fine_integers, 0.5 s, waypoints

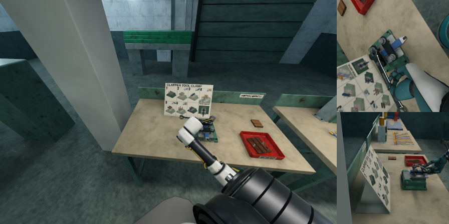R 442 -475 1033, 86 -47 -21, -33 -19 -93, 0, tips 23 45 120, 27 65 125, 8 54 120, -10 40 67, -22 39 59. Base. Camera 62 -50 1568, 65 -41 -65, -53 -85 0
44234,-47545,103323,-13760,16358,-16103,0,2348,4548,12048,2683,6467,12528,797,5377,11951,-994,4016,6657,-2170,3926,5931,0,0,0

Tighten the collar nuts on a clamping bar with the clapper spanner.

43869,-48497,102523,-14502,16635,-15387,0,1904,6648,10886,2529,5564,12267,555,4408,11391,-995,4017,6665,-2154,3926,5917,-9,-24,-11
